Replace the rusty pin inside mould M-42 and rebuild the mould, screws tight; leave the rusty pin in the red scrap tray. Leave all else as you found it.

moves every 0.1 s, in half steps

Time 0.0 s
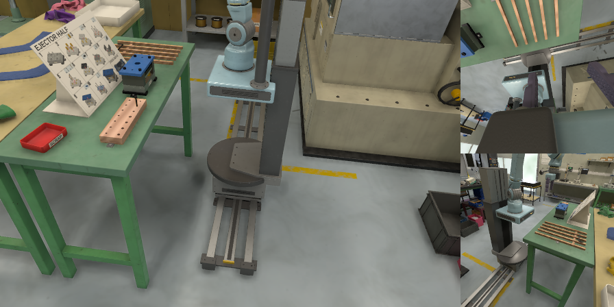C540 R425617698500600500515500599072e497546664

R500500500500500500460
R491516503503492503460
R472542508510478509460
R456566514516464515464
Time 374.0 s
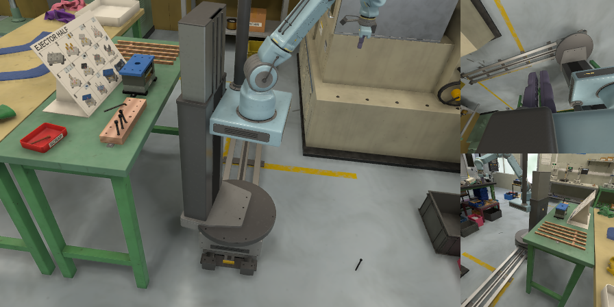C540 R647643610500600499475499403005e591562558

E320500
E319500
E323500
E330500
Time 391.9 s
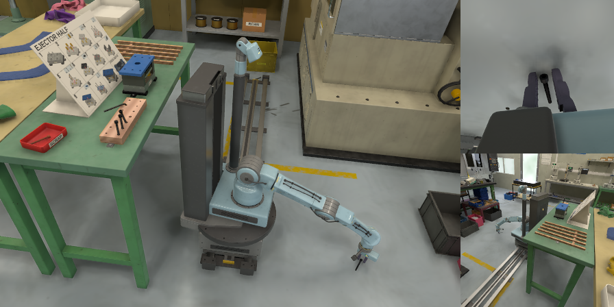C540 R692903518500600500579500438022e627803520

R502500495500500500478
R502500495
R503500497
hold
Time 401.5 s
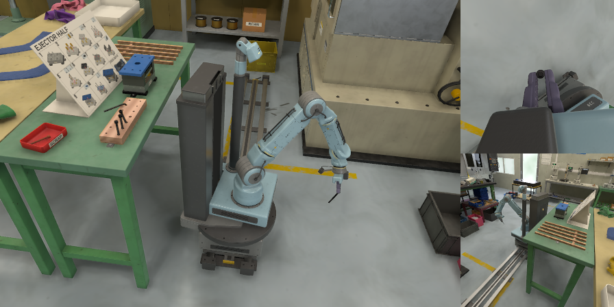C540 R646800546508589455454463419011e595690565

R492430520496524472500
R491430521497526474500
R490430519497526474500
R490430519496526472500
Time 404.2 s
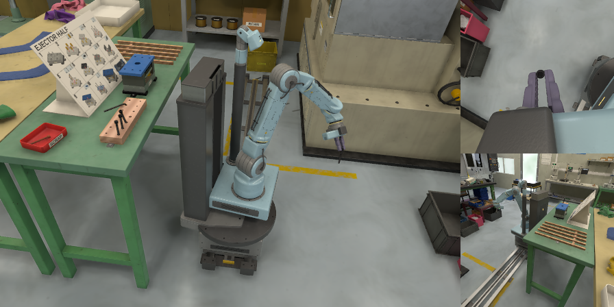C540 R641743558529574439409500458011e562660567

R500456500e500460500
R500462500e501460502
R500458500e500458500
R500458500e500458500
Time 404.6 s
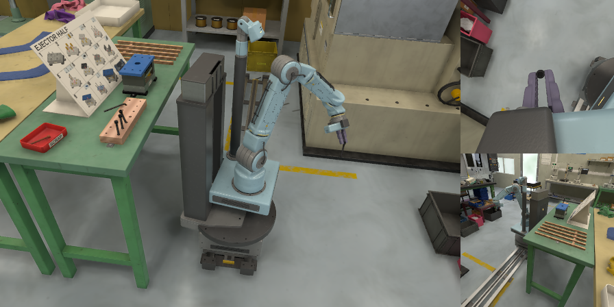C540 R641734558529574439409500458011e562651567

R500458500e500458500
R500462500e503460501
R500460500e500460500
R500460500e500460500
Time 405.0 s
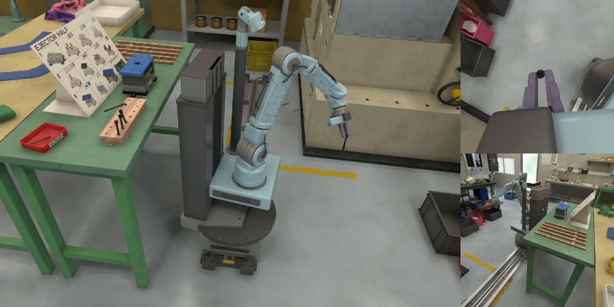C540 R641725558529574439409500458011e562642567

R500458500e500460500
R500460500e500460500
R500460500e500460500
R500460500e501460502
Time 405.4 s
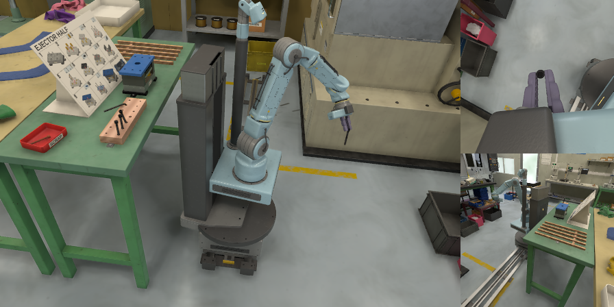C540 R641716558529574439409500458011e561633567

R500462500e503460501
R500458500e500458500
R500458500e500458500
R500460500e501460502
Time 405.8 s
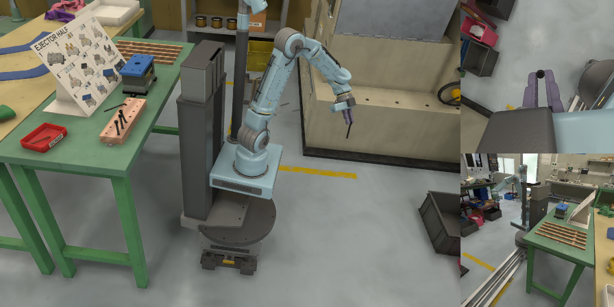C540 R641707558529574439409501458011e561624567

R500458500e500460500
R500458500e500460500
R500460500e502460499
R500462500e503460501
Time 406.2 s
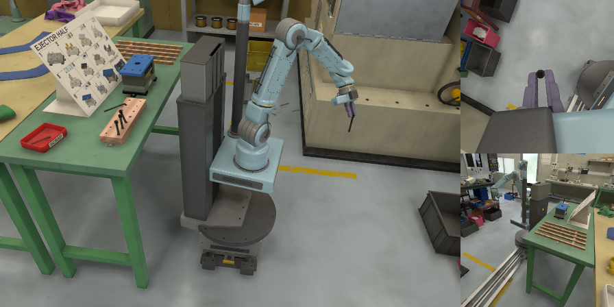C540 R641698558529574439409500458011e561615567

R500458500e500458500
R500458500e500458500
R500460500e501460502
R500460500e500460500
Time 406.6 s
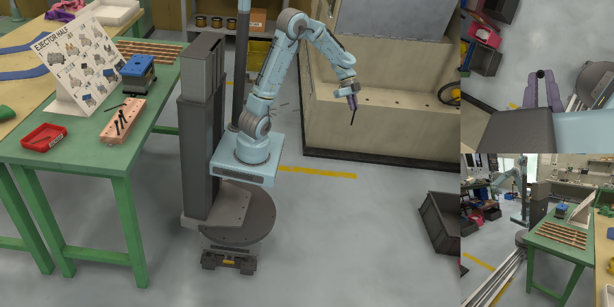C540 R641689558529574439409501458011e562606567

R500458500e500460500
R500458500e500460500
R500460500e502460499
R500460500e502460499
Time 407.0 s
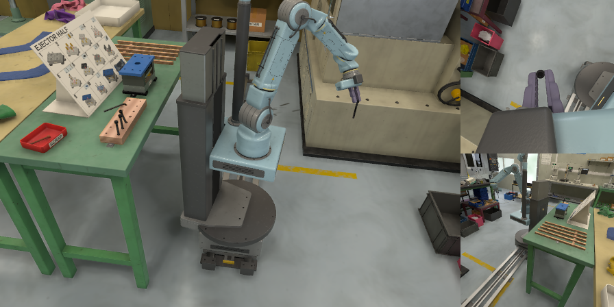C540 R641680558529574439409500458011e562597567

R500462500e501460502
R500460500e500460500
R500460500e500460500
R500460500e500460500
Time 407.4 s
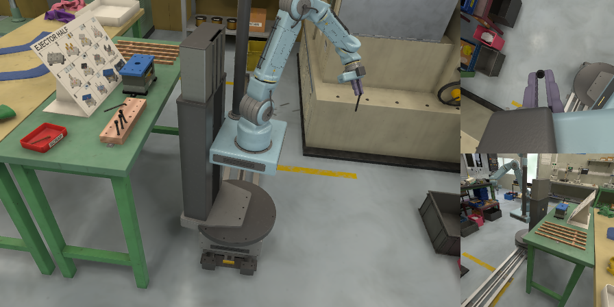C540 R641671558529574439409500458011e562588567

R500458500e500460500
R500460500e500460500
R500464500e503462501
R500470500e506462504
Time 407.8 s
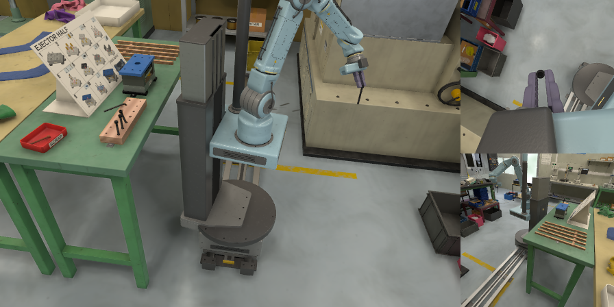C540 R641663558529574439409500458011e562579567

R500478500e506468504
R500484500e503480503
R500490500e500490500
hold
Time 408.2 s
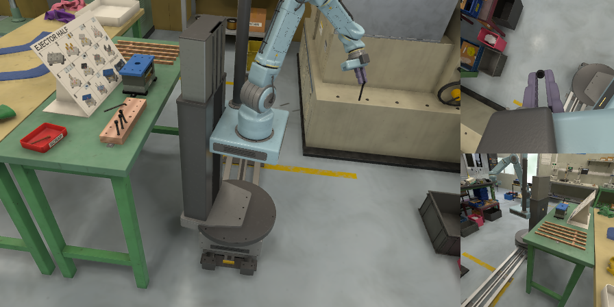C540 R641659558529574439409500458011e563574568

hold
hold
R500492500
R500480500e500482500
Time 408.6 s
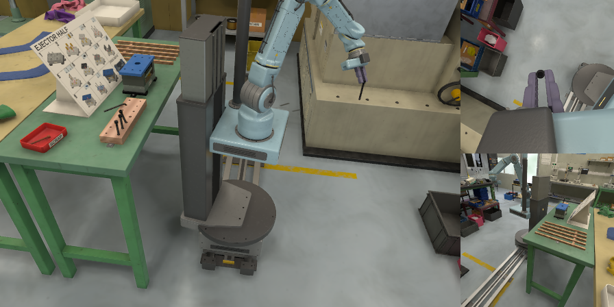C540 R641658558529574439409500458011e562574567

R500464500e501464502
R500454500e500454500
R500446500e497456497
R500450500e497458497
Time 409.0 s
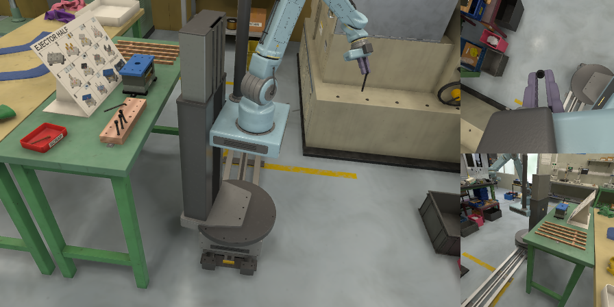C540 R641647558529574439409501458011e562565567

R500458500e500460500
R500462500e501460502
R500460500e500460500
R500460500e500460500
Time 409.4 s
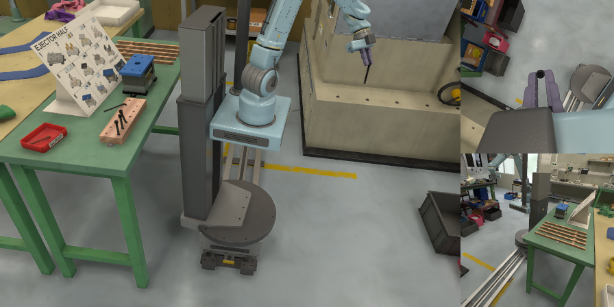C540 R641638558529574439409500458011e562556567

R500466500e503460503
R500482500e506472504
hold
hold
